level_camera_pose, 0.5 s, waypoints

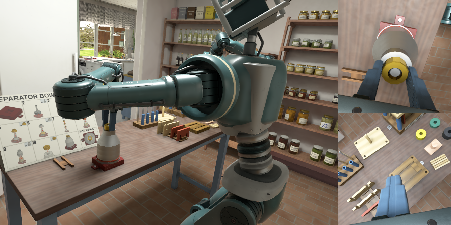R 215 104 1231, -20 82 54, 94 0 34, 0. L -202 307 788, -2 100 -1, 74 0 -68, 36. Base. Camera 470, 3 28 96, 99 -10 0
R554526558480582554594500534000 L450577447498600499574500432036 B500500500

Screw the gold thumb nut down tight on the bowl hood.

R554526558480582554594500534004 L450577448500600498471498404029
